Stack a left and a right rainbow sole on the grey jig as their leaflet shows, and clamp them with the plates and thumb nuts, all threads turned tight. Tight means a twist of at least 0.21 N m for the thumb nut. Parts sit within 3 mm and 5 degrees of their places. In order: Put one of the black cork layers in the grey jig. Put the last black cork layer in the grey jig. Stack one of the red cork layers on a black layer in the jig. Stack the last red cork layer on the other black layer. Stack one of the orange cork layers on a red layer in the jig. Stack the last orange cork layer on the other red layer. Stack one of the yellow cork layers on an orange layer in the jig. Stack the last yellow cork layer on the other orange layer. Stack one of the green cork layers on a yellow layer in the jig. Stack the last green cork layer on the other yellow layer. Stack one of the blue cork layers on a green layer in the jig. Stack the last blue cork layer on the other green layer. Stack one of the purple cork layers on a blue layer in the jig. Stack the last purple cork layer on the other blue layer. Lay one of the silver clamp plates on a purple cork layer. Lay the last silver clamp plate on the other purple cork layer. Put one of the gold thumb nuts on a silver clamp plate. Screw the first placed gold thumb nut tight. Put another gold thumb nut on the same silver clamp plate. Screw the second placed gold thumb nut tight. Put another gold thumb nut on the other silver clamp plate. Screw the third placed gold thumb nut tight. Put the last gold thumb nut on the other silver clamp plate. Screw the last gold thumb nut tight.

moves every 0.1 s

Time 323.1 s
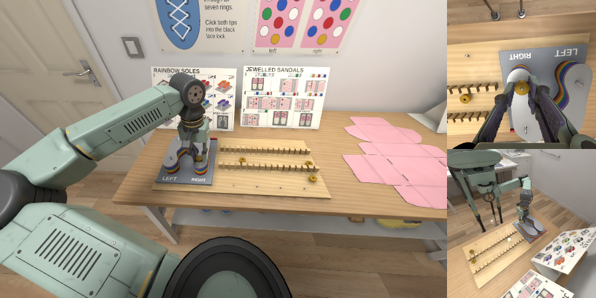C545 R478602341500600500401500514025e419557275 E503545

R499500500500505500500
R499500500500509500500
hold
R500500501500503500500
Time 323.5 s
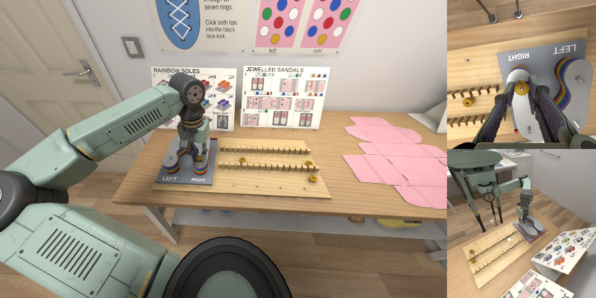C545 R478602341500600500402500521025e418558275 E503545

hold
hold
R499500501501505500500
R499500501501509500500
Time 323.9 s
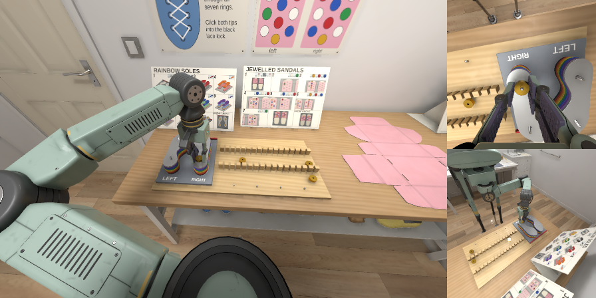C545 R478602341500600500403500525025e418559276 E503545

R500500501500507500500
R500500501
hold
hold
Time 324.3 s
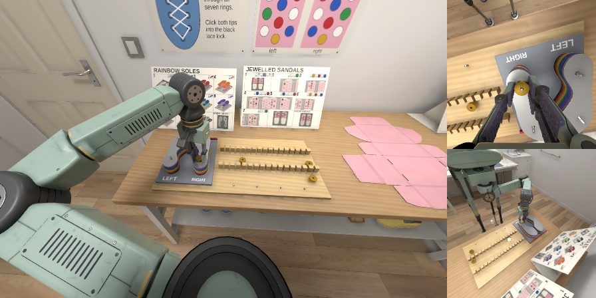C545 R478602341500600499405500530025e418559276 E503545

R500500501501505500500
R500500501501509500500
R500500501500507500500
R500500501500503500500
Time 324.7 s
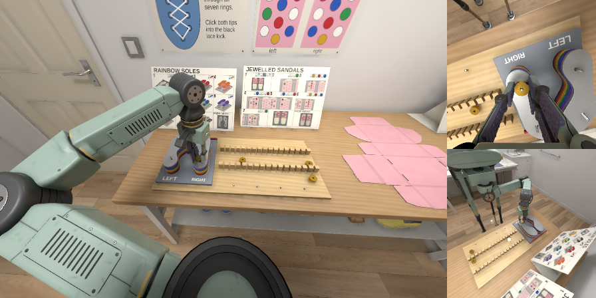C545 R478602341500600499408500538025e418560276 E503545

hold
hold
R500500501501505500500
R500500501501509500500
R501500501500507500500
